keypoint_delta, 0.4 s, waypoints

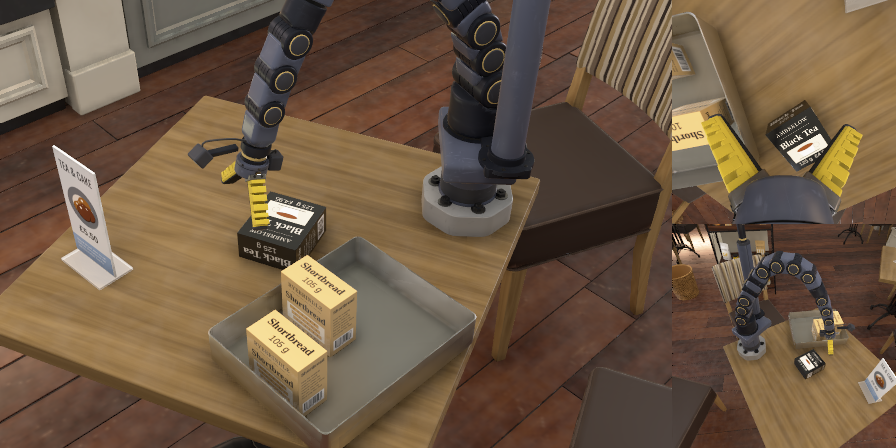R -139 871 1073, -23 97 -12, -45 0 89, 88. Camera 1776, 1 65 76, 100 -1 0

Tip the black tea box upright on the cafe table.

R529508590558505520487503462
